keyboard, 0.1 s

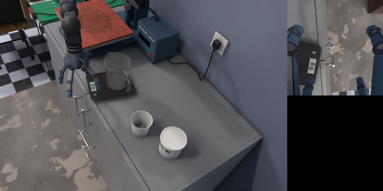R -186 821 715, 8 95 -30, -96 15 23, 150, tips 0 -86 146, 86 0 147, 0 86 146, -86 0 147. Base. Camera 955, 8 77 63, 99 -10 0

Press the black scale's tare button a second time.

esc
